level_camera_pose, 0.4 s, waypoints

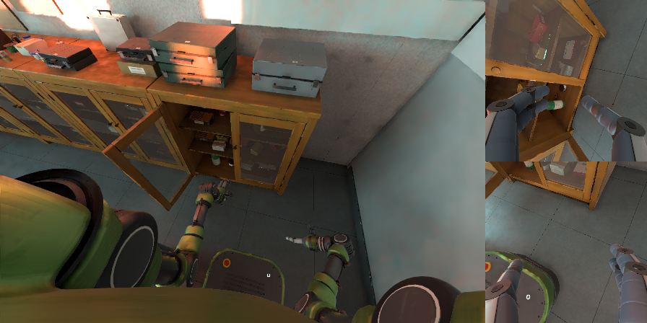R 315 963 197, -22 85 48, 95 8 30, 126, tips 0 -75 146, 12 74 147, -12 74 147. L -94 922 461, 33 62 71, 3 74 -67, 48, tips 0 32 144, 12 -33 146, -12 -33 146. Camera 1472, 0 81 58, 100 0 0
R579741299478585548595508530126t500500500i500500500m500500500 L477730365533562571503574433048t500500500i500500500m500500500

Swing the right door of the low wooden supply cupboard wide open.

R586741296483585550598508519126 L478720390529547584501587451054t500504501i500498501m500498501
